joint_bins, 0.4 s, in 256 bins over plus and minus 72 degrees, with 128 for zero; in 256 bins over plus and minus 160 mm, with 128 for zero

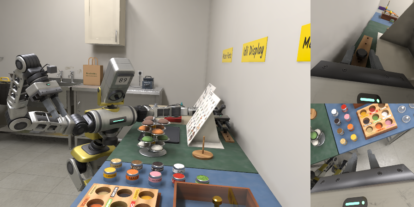R joints 155 75 -103 78 -68 110 -16, 369 -455 248, 50 29 -82, 50 -87 0, 32. L joints 73 81 -67 45 -23 79 -85, 481 573 46, 73 -63 -27, -65 -76 -1, 44. Torso joints 190. Base. Camera 1157 -810 441, -68 72 -17, 72 69 4

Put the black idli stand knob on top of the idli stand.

128 128 128 128 128 128 128 74 127 128 128 128 129 128 127 102 128 128 128 128
